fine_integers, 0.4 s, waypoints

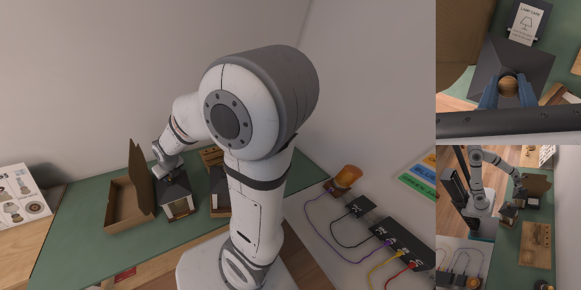R 436 165 268, 28 13 -95, 40 -92 0, 27. Base. Camera 1 118 799, 68 -29 -67, -39 -92 0
43614,16470,26814,-29732,-6198,-4729,2700,0,0,0

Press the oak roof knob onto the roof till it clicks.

43515,16368,26551,-29726,-6194,-4747,0,-17,6,-1
